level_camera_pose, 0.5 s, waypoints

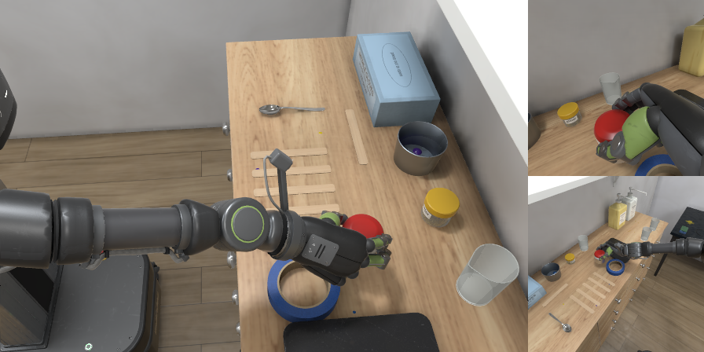R 144 595 358, 48 63 60, 78 0 -63, 55, tips 16 14 113, 25 83 113, 7 86 114, -12 47 56, -25 45 52. Camera 698, 0 79 61, 100 0 0
R536649339548563560578500437055t500500500i500500500m500500500r500500500l500500500

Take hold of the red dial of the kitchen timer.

R516649329550563559577500436040t502522496i499490500m500489499r499501499
